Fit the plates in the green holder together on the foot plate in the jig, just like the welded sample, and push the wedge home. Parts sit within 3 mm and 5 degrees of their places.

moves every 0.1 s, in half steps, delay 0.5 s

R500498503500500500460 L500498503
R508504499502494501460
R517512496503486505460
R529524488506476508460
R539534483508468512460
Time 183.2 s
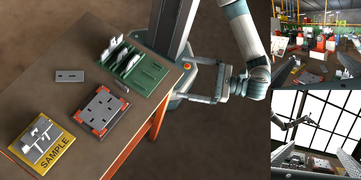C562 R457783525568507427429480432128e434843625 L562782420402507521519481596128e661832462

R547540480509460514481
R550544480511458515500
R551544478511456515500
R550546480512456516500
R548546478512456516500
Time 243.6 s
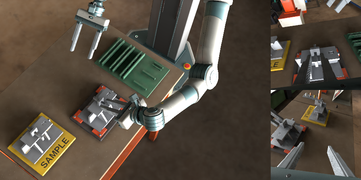C562 R469826469469569435410500543072e427746558 L496842420435558549560500580026e597825447

L554426462
L562416456
L568410453
L568414453
L564420458
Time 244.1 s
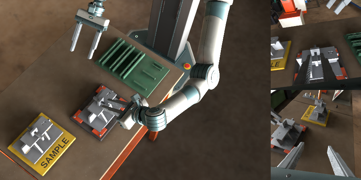C562 R469826469469569435410500543072e427746558 L499838417435558549560500580026e599822445

L552434465
L538450475
L522470487
L511484496
hold
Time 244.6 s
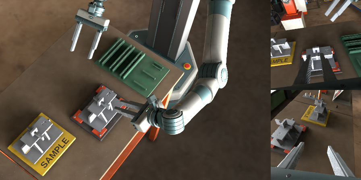C562 R469826469469569435410500543072e427746558 L511822408435558549560500580026e603813441

hold
hold
hold
L500498503
hold
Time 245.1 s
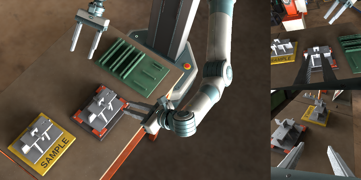C562 R469826469469569435410500543072e427746558 L517815404435558549560500580026e605805438

hold
hold
hold
hold
hold
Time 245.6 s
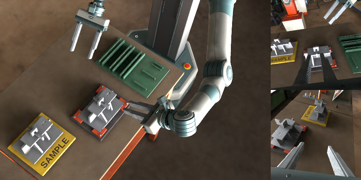C562 R469826469469569435410500543072e427746558 L517815404435558549560500580026e605805438

hold
hold
hold
hold
hold
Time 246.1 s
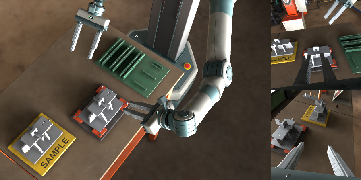C562 R469826469469569435410500543072e427746558 L517815404435558549560500580026e605805438

done
